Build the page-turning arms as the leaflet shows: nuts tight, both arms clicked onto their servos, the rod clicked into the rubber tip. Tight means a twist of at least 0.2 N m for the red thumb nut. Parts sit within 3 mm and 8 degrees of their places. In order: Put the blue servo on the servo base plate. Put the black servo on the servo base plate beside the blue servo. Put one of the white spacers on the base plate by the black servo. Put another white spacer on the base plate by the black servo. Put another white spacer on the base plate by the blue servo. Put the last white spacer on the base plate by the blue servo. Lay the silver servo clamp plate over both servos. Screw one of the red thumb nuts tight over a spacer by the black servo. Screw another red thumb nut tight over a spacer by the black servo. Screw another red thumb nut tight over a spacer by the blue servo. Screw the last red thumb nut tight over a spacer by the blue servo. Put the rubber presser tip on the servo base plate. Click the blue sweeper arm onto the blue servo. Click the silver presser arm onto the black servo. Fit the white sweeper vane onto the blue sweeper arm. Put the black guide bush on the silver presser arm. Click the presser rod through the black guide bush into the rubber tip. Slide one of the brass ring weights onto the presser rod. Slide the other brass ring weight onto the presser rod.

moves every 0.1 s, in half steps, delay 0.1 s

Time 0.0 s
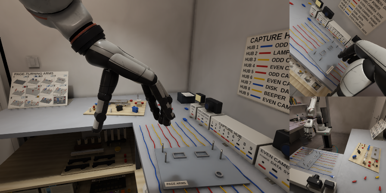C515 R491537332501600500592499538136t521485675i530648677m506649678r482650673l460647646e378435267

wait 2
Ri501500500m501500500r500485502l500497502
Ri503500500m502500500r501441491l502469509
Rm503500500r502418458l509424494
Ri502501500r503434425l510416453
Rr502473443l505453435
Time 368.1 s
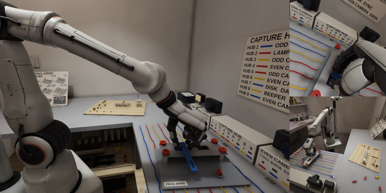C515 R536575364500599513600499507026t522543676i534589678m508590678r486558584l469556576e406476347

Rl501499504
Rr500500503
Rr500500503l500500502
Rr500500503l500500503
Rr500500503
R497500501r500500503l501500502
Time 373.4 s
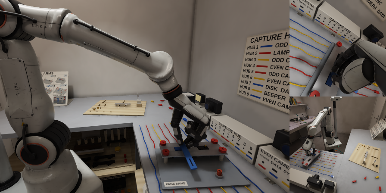C515 R537574365488599497599512505006t521555674i533582677m509583677r486561579l469559572e414475346

R494504495517500489500t500494501i499503500m500503500
R494504495521500486500t500493501i499503500m500503500
R494506495522500487500t500493501i500502500
R496506495516500490500t500493501
hold
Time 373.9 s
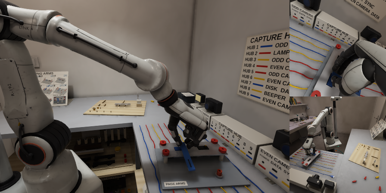C515 R536575364498599513600501506014t521550674i533586677m509586676r486561579l469559572e408476347

Rt500498501
Ri500499500
Rt501501500
Rt500494502i501499501m500499502r500496514l501496513
Rt500495502i501498501m500498502
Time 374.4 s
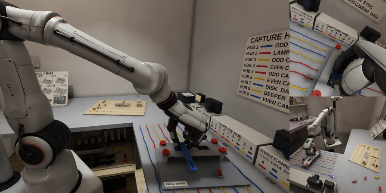C515 R536575364499599514600500507019t521546675i533586677m509586676r486560580l469559573e407476347

Ri500497501m500497501
Ri500498500m500501500
Rt501505499i499499499m500498499l501501499
R498500499t501510498i499497498m500496498r500501497l501501497
Rt501513497i499495498m500494497r500500496l501501496
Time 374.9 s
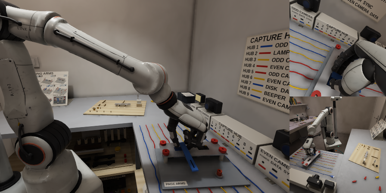C515 R536575364499599514600500506017t522546676i533584678m509584678r486557592l470556583e407476347

Rr500500496l501501496
Ri499494499m500494498r500500496l501501496
Rr500500496l501501497
Ri499494498r500501496l500501497
Rm499495498r500501496l500500497
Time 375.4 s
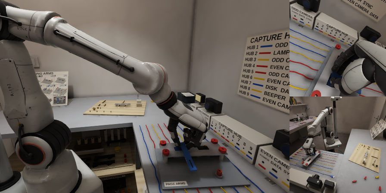C515 R536575364499599514600500506015t522547676i533583678m509584677r486557586l470557578e407476347

Rr500501496l500501497
R499500502496500503500
R502500505487500512500r499501497l500501497
R504502506481498515500
R503504504485498512500r499502498
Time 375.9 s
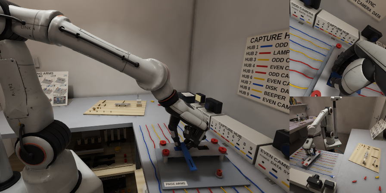C515 R536575365494600508600505506015t522547676i533583677m509583677r486558581l469559573e409475346

R502504501490500506500
hold
hold
R500506500499498502500
R500508500496498503500t501517495i499491497m500492497r500501501l500500501
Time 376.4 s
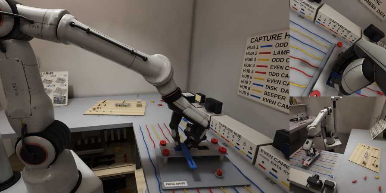C515 R536576365490599502599510506015t522547676i533583677m509583677r486560580l469559572e413475346

R500510500496498503500t502528490i498486495m499487494
Rt502529489r500501500
Rt503530489i497486495m499487494l501500499
Rr500501499
hold
hold
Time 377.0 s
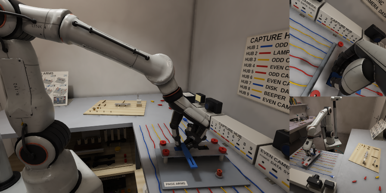C515 R537576365489599500599511507014t522547676i533582677m509582677r486561580l469559572e414475346

R498512499499500502500
R498514499500500504500
R498518499
R498522499
R498522499
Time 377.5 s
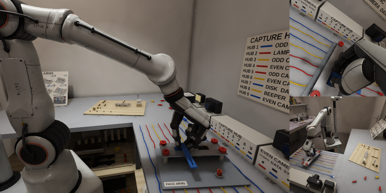C515 R537576365487599500599513507014t522547676i533582677m509582677r486561580l469559572e415475346

R496522498
R496522498
hold
R496514498
R496506498
R498502499
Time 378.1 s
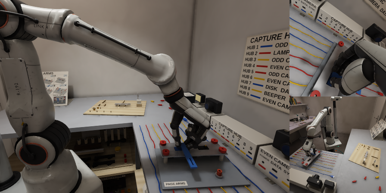C515 R537576365487599500599513507014t522547676i533582677m509582677r486561580l469559572e415475346

R498500499
R498500499
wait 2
Rt501514496i499492498m500493497
Rt500499500i500499500m500499500
Ri500501500m500501500
Rt500499500i500501500m500501500
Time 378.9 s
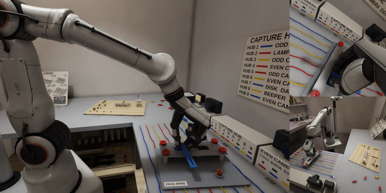C515 R537576365487599500599513507016t522546676i534583678m509583678r486561580l469559572e415475346

Rt500499500i500502500m500502500
R498500499t500498500i500502500m500502500
Rt500495500i500506500m500507500r500497504l501498504
Ri500506500r500496505l500498505
Rt500498501i500504500m500504500r500498509l501497505
Rr500499507l501499506
